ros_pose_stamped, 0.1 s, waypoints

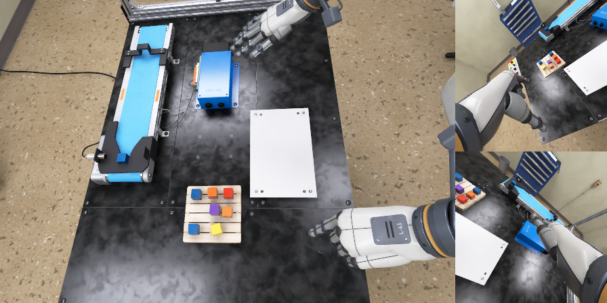R 528 -111 226, 0 0 -100, 100 0 0, 28, tips 56 104 75, 26 140 101, 5 153 102, -17 145 98, -40 123 85. L 426 318 261, 0 0 -100, -100 0 0, 72, tips 15 12 123, 16 -106 124, 6 -44 75, -10 -40 66, -22 -38 60. Camera 562 393 753, 13 -42 -90, -99 -4 -13
right_pose: {position: {x: 0.5282, y: -0.1110, z: 0.2255}, orientation: {x: -0.707, y: -0.707, z: 0.000, w: 0.000}}
right_gripper: {position: 0.0281}
right_thumb: {thumb_x: 0.0557, thumb_y: 0.1037, thumb_z: 0.0746}
right_index: {index_x: 0.0262, index_y: 0.1404, index_z: 0.1009}
right_middle: {middle_x: 0.0047, middle_y: 0.1532, middle_z: 0.1016}
right_ring: {ring_x: -0.0173, ring_y: 0.1450, ring_z: 0.0977}
right_little: {little_x: -0.0397, little_y: 0.1230, little_z: 0.0850}
left_pose: {position: {x: 0.4257, y: 0.3177, z: 0.2607}, orientation: {x: -0.707, y: 0.707, z: 0.000, w: 0.000}}
left_gripper: {position: 0.0720}
left_thumb: {thumb_x: 0.0151, thumb_y: 0.0123, thumb_z: 0.1230}
left_index: {index_x: 0.0155, index_y: -0.1055, index_z: 0.1238}
left_middle: {middle_x: 0.0062, middle_y: -0.0440, middle_z: 0.0747}
left_ring: {ring_x: -0.0099, ring_y: -0.0401, ring_z: 0.0663}
left_little: {little_x: -0.0218, little_y: -0.0385, little_z: 0.0600}

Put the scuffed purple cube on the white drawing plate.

right_pose: {position: {x: 0.5280, y: -0.1109, z: 0.2261}, orientation: {x: -0.707, y: -0.707, z: 0.000, w: 0.000}}
right_gripper: {position: 0.0293}
right_thumb: {thumb_x: 0.0550, thumb_y: 0.1033, thumb_z: 0.0749}
right_index: {index_x: 0.0265, index_y: 0.1432, index_z: 0.0970}
right_middle: {middle_x: 0.0048, middle_y: 0.1532, middle_z: 0.1016}
right_ring: {ring_x: -0.0172, ring_y: 0.1452, ring_z: 0.0975}
right_little: {little_x: -0.0404, little_y: 0.1232, little_z: 0.0850}
left_pose: {position: {x: 0.4256, y: 0.3176, z: 0.2307}, orientation: {x: -0.707, y: 0.707, z: 0.000, w: 0.000}}
left_thumb: {thumb_x: 0.0150, thumb_y: 0.0120, thumb_z: 0.1231}
left_index: {index_x: 0.0157, index_y: -0.1057, index_z: 0.1242}
left_middle: {middle_x: 0.0062, middle_y: -0.0439, middle_z: 0.0746}
left_ring: {ring_x: -0.0099, ring_y: -0.0401, ring_z: 0.0661}
left_little: {little_x: -0.0216, little_y: -0.0385, little_z: 0.0599}
